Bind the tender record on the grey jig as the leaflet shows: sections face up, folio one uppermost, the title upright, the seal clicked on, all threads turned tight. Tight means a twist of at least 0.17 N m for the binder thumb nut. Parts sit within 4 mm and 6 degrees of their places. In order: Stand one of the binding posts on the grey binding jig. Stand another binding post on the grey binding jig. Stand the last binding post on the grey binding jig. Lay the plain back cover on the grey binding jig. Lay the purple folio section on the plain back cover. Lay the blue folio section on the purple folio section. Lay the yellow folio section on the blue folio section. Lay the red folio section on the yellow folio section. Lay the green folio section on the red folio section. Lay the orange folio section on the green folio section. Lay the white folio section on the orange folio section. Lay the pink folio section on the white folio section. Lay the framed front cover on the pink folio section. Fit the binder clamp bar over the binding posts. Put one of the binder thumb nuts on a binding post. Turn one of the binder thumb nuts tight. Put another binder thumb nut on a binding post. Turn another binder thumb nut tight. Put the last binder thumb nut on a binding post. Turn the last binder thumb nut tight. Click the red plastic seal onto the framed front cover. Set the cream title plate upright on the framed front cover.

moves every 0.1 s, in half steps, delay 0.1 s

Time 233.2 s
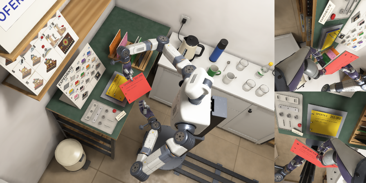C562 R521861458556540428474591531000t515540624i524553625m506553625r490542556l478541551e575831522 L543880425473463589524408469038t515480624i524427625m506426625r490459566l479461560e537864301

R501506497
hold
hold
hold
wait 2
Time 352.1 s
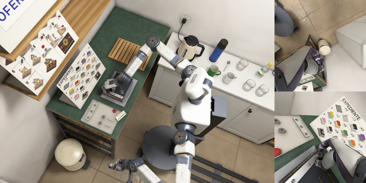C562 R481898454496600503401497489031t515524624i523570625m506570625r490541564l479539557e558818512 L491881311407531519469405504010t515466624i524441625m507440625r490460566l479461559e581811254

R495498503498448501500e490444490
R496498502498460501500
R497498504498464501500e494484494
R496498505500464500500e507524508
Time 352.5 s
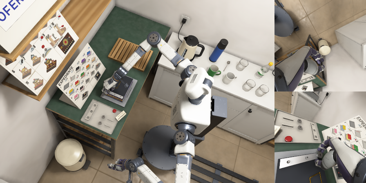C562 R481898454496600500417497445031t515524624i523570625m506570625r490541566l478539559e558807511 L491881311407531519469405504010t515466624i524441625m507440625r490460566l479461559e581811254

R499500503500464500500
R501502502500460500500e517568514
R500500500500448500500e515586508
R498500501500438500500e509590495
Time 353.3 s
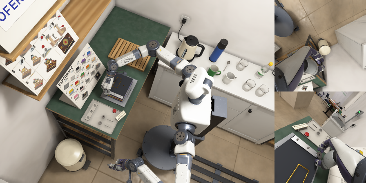C562 R481898454497600497478497403031t515524624i523570625m506570625r490541566l478539559e558832509 L491880311407531519469405504010t515466624i524441625m507440625r490460566l479461559e581811254

R496498497502406499500
R497496499502432499500
R500498500502470499500
hold
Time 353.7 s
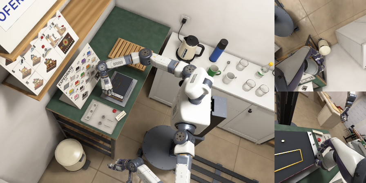C562 R480897454499600495540496409031t515524624i523570625m506570625r490541566l478539559e544834492 L491881311407531519469405504010t515466624i524441625m507440625r490460566l479461559e581811254

hold
hold
hold
R496500497t500504500i500496500m500496500
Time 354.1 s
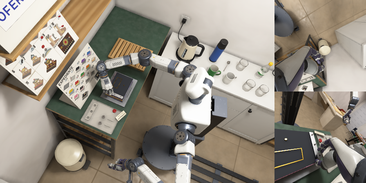C562 R481897454500600496543496410031t515524624i523570625m506570625r490541566l478539559e544834491 L491880311407531519469405504010t515466624i524441625m507440625r490460566l479461559e581811254

R496500497
Ri500495500m500496500
R498502501500508500500t500503500i500496500m500496500
R500502500500542500500e531498549
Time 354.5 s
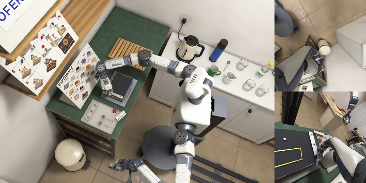C562 R480897454500600496543496410024t515527624i523566625m506566625r490541566l478539559e543834490 L491881311407531519469405504010t515466624i524441625m507440625r490460566l479461559e581811254

R503502501501580502500t500503500
R504500503501600502500t501512497i499494498m500495498r500500499l500500499
R505500502498606501500t503525491i498487496m500489495r500500497l501500497e576486586
R504498498496592502500t504528488i498485494m500486493e555466563
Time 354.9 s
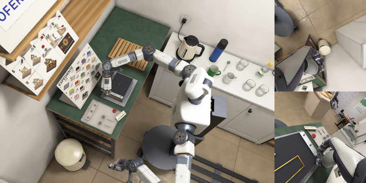C562 R480898454498600498494498400019t514530624i523563625m506563625r490541566l478539559e554834505 L491881311407531519469405504010t515466624i524441625m507440625r490460566l479461559e581811254

R501498497498572501500t504524490i498487495m499487494r500500497l501501497
R499498498498562501500t504522492i498486496m499487495r500500497
R501498497499560503500t504520493i498488496m499488495l500500498
R501498497501556502500t504517494i498489497m500490496r500500497l500500498e502458508
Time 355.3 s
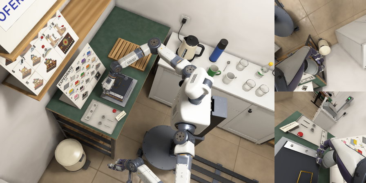C562 R480898454497600499440497420015t514532623i524562625m505562624r490541562l479540555e562827514 L491881311407531519469405504010t515466624i524441625m507440625r490460566l479461559e581811254

R502498499500552500500t503514496i498492498m500493498l500500498e497458504
R501498497498550501500t503510497i498494498m501495498r499501497l500501498
R501498497500550500500t502507498i499495498m501496498l500501498
R501500497500556500500t502504499i499497499m501498499r500501498
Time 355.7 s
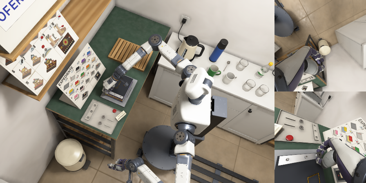C562 R481898454496600500414496450016t514531624i524562625m506562625r490541558l479540553e562820515 L491881311407531519469405504010t515466624i524441625m507440625r490460566l479461559e581811254

R501500497500572500500t502505499i499496499m500497499r500501499l500501499
R500498496500586500500t502509498i499495498m500495498
R498500496500598500500t503511497i499493498r500501499e458530457
R498500496500610500500m500494498
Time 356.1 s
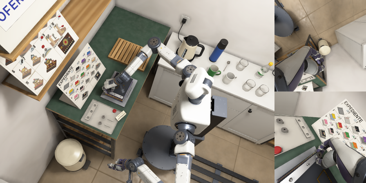C562 R481898454496600502400496499017t514530624i524562625m506563625r490542557l478542551e560827513 L491880311407531519469405504010t515466624i524441625m507440625r490460566l479461559e581811254

R498498496501618502500
R498500496502618499500e435534410
R498500496501618497500i498494498
R499498498502620499500t503509498m500495498e447532399
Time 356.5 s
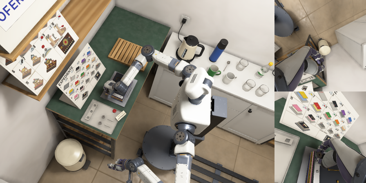C562 R480898453498600504441496581017t515530624i524562625m506562625r490543556l478542551e545836493 L491881311407531519469405504010t515466624i524441625m507440625r490460566l479461559e581811254

R501500497501610497500i499495499m500496498e455510409
R501500497501598497500t503508498e456480419
R501498497501568497500e469474444
R501498497499532498500
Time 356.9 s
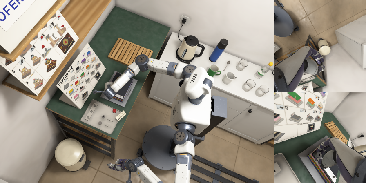C562 R480898453501600504506496600017t515530624i524562626m506562625r490543556l478542551e539836479 L491881311407531519469405504010t515466624i524441625m507440625r490460566l479461559e581811254

Rt502507498i499495498
Rt502506498
Rt502506499i499496499m500496499
Rt501503500i499498500m500498500
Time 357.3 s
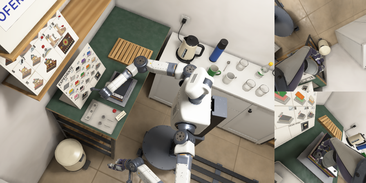C562 R480898453502600503520496598018t515530624i524562625m506562625r490543556l478542551e537834476 L491881311407531519469405504010t515466624i524441625m507440625r490460566l479461559e581811254

R502498499500496500500t500500501i500500501m500501500e497488504
R502498499500468500500t500498500i500502500m500502500e502470524
R503498501500428500500t500496499i500504499m500504499
R504498503501400497500t500494500i500507499m500506500r500499502l500499502e528466576
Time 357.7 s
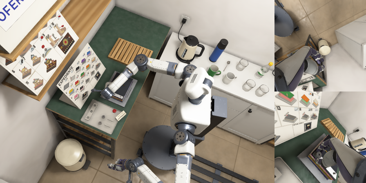C562 R480898453501600504494496600022t515528624i524565626m506566625r490543556l478542551e538830482 L491881311407531519469405504010t515466624i524441625m507440625r490460566l479461559e581810254

R504500503501388497500i499506500m500506500r500499504l501498503
R503500501500386500500i499503500m500503500r500497505l501498506
R503500501498386501500r500499506
R504500503500384500500l500500503e561470583
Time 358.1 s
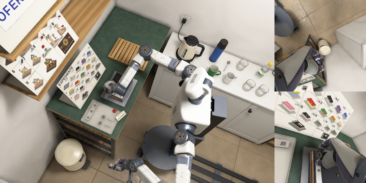C562 R480898453498600505428496569032t515524624i524571625m506571625r490540561l479540556e545825495 L491881311407531519469405504010t515466624i524441625m507440625r490460566l479461559e581811254

R504500503500384500500r500501503l500500502
R502498504497394499500r500500502l500500502
R500500504497408499500e540466540
R497500504498416501500
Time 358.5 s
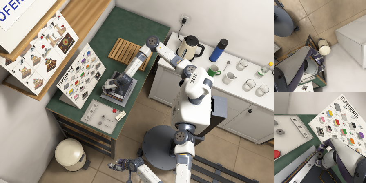C562 R481898453497600503400497494032t515523625i523570625m506571625r490540565l479539559e557819511 L491880311407531519470405504010t515466624i524441625m507440625r490460566l479461559e582811254

R496498502498432501500
R496498502498452501500r500500501
R496500502499462498500
R497500504500464500500
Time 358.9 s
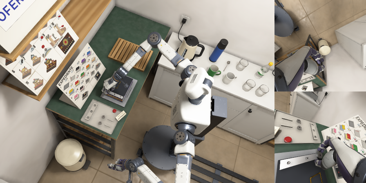C562 R481898453496600500414497450032t515523625i523570625m506571625r490540566l479540559e559811513 L491881311407531519469405504010t515466624i524441625m507440625r490460566l479461559e581811254

R495498503500462500500e506522506
R497500504500462500500
R501502502500454500500e516578512
R501500502500444500500e514588504
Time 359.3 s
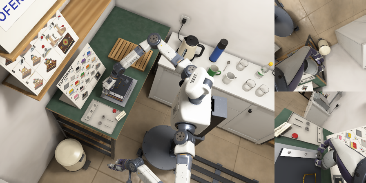C562 R480898454496600499435497424032t515523625i523570625m506571625r490540566l479540559e560818514 L491881311407531519469405504010t515466624i524441625m507440625r490460566l479461559e581811254

R499500503500436500500e500588487
R498500501500430500500e485576469
R498504501500412500500
R498502501500396500500
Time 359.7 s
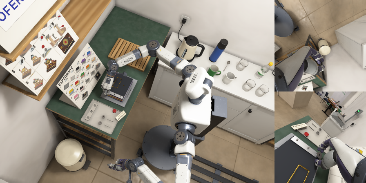C562 R481898454497600498475497403032t515523625i523570625m506571625r490540566l479540559e559832511 L491880311407531519469405504010t515466624i524441625m507440625r490460566l479461559e581811254

R496498497500398500500
R496498497502416499500
R497496499502452499500
hold
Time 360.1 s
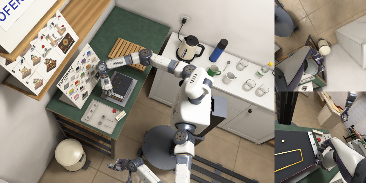C562 R480898454500600495542496410032t515523625i523570625m506571625r490540566l479540559e544835491 L491881311407531519469405504010t515466624i524441625m507440625r490460566l479461559e581811254

hold
hold
hold
R499500498t500502500i500499500m500499500
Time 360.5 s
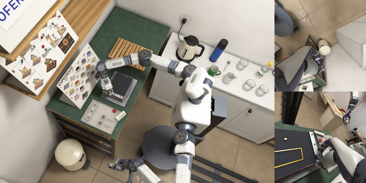C562 R480898454500600496543496410032t515523625i523570625m506571625r490540566l479540559e544835490 L491880311407531519469405504010t515466624i524441625m507440625r490460566l479461559e581811254

Rt500506500i500495500m500495500
R501500502
Rt500505500i500495500m500495500
Rt500501500i500499500m499500500
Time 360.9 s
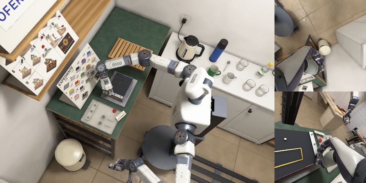C562 R480898454500600496543497410022t515529625i523565625m506566625r490540566l479540559e544835490 L491881311407531519469405504010t515466624i524441625m507440625r490460566l479461559e581811254

Rt501511497i500495499m500496499r500500498l500500499
Rt502520493i499491497m500492496r500500497l500500497
R502502499500504500500t502515495i499493498m500493497l501500497
R502502499500512500500t502515495i499493497r500500497
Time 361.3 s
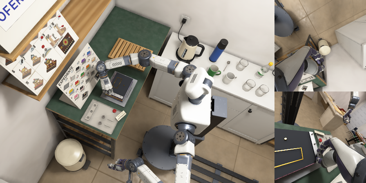C562 R480898454500600496543497410017t515532624i524564625m506564624r490540564l479540557e544835490 L491881311407531519469405504010t515466624i524441625m507440625r490460566l479461559e581811254

R502502499500542500500t502516495i499493498m500493498r500500497l501501498e533502548
R502502499500582500500i499492498l500500498
R503502501500600500500t503520493i498490497m499491497r500500497l500500498e579494594
R503502501498600501500t503522492i498489497m499490496l500500498
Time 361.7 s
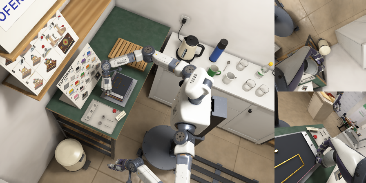C562 R480898454498600498502498400017t514532624i524563625m507564624r491540561l479540555e551835500 L491881311407531519469405504010t515466624i524441625m507440625r490460566l479461559e581811254

R502502499498594501500t504523492r499500497l500501498e557470562
R502502499499576503500t503521492m500490496l500501498
R502502499499562503500t503520493r500501498l500501498
R502502499498556501500t502517494i498491497m500491497
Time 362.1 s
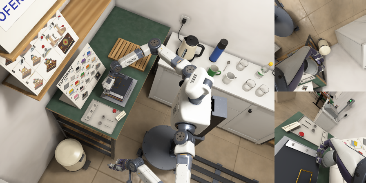C562 R481898454496600499439497421016t515533624i524563625m506564624r490540558l479541552e563828515 L491881311407531519469405504010t515466624i524441625m507440625r490460566l479461559e581811254

R502502499500554500500t502515495i498492497m500492497r500501499l500501499e499458507
R501502497500552500500t502514496i499493498m500493498r499501499
R501502497500554500500t502513496m500494498
R499502498500556500500r500502499
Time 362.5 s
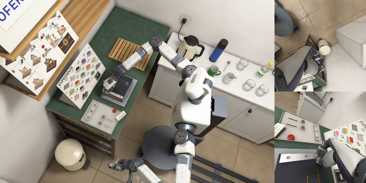C562 R481898454496600500416496447017t515532624i524563625m506564625r490541556l478542551e563823516 L491880311407531519469405504010t515466624i524441625m507440625r490460566l479461559e581811254

R500502500500556500500t502512496
R500502500500570500500i498494498
R499502498500588500500e473532471
R496502497500602500500i499493498
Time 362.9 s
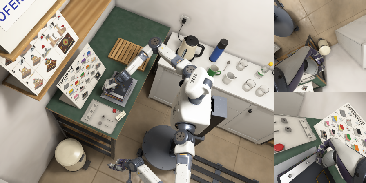C562 R481898454496600502400496501017t515532624i523564625m506564625r490543556l478542551e561829513 L491880311407531519469405504010t515466624i524441625m507440625r490460566l479461559e581811254

R496502497500610500500t502515495i499491497m500493497
R497502499502614499500t502517494m500492497e437534423
R499502498502616499500
R499502498502616499500e442530406
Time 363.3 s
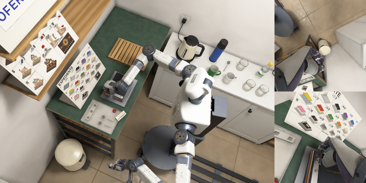C562 R480898453498600504433496574016t515533624i524563625m506564624r490543556l478542551e549837498 L491881311407531519469405504010t515466624i524441625m507440625r490460566l479461559e581811254

R500502500501616497500t503517494i498491497
R500502500501608497500m500491497e451502410
R502502499501596497500e453470423
R502500499501570497500e468470445
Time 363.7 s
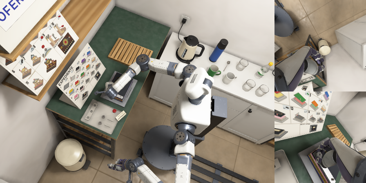C562 R480898453501600504506496600016t516533624i524563625m506563624r490543556l478542551e539837480 L491881311407531519469405504010t515466624i524441625m507440625r490460566l479461559e581811254

R502500499499534498500
hold
hold
Rt500517494m500492497
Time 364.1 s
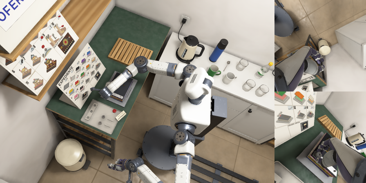C562 R480898453502600504521496598016t517533624i524563625m506563624r490543556l478542551e537835476 L491881311407531519469405504010t515466624i524441625m507440625r490460566l479461559e581811254

R500500500500498500500t500509498i499495499m500496499
R500500500500494500500t499500500i500499500m500501500e497488504
R500500500500468500500t500498500i500502500m500502500e501470522
R500500500500428500500t500496500i500504500m500504500
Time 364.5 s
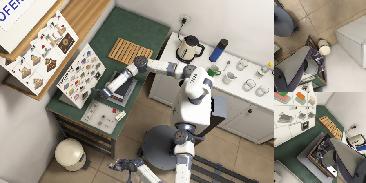C562 R480898453502600504510496599019t517531624i524565625m505564625r490543556l478542551e537832478 L491881311407531519469405504010t515466624i524441625m507440625r490460566l479461559e581811254

R503498501500400500500t500496500i500504500m500504500e528466576
R505500502500390500500m500503500
R504500503499386498500t499497500m500502500r500499502l500500502
R501500502499384498500t499497500i500501500r500498506l501498505
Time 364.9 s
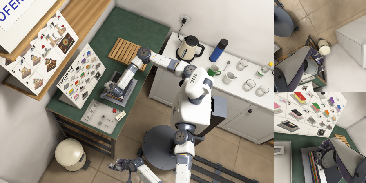C562 R481898453499600505445496583027t516527624i524569625m506568625r490543556l478542551e542827491 L491881311407531519469405504010t515466624i524441625m507440625r490460566l479461559e581810254

R501498502500386500500t499497500m501501500r500499504l500498503e561472583
R501498502498386501500i500501500r500499502l500498505
R501498502498392501500r500500502l500499504e555470559
R502498504498406501500m500501500
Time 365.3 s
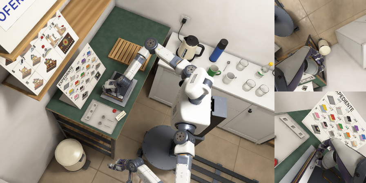C562 R481898453497600503400497503031t516524624i524570625m506569625r490541561l478539557e557820511 L491881311407531519469405504010t515466624i524441625m507440625r490460566l479461559e581811254

R499500503497416499500r500500502
R496500502497430499500r500500502l501500501e505456504 Le500500500
R495498503498448501500r500500502
R495496503498460501500r500500502
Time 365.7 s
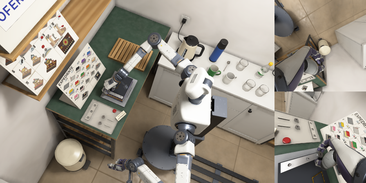C562 R481898454496600501412497452031t515524624i524570625m506570625r490541564l479539559e559811513 L491880311407531519469405504010t515466624i524441625m507440625r490460566l479461559e581811254

R496498502498462501500
R496498502500462500500r500499501e506524506
R499500503500462500500r500499501e514556513
R499502503500452500500e517576511
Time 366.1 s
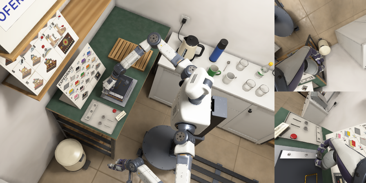C562 R481898454496600500427497432031t515524624i524570625m506570625r490540565l479539559e559812513 L491881311407531519469405504010t515466624i524441625m507440625r490460566l479461559e581811254

R499500503500440500500e511590499
R498500501500434500500e500584484
R498502501500426500500e480574463
R498502501500408500500
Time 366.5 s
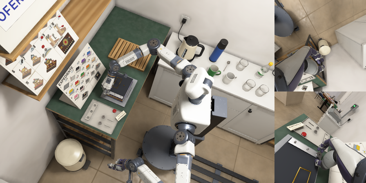C562 R481898454497600498463497407031t515524624i524570625m506570625r490540566l479539559e560829512 L491880311407531519469405504010t515466624i524441625m507440625r490460566l479461559e581811254

R498500501500396500500
R496498497500398500500
R496498497502422499500
R499498498502460499500
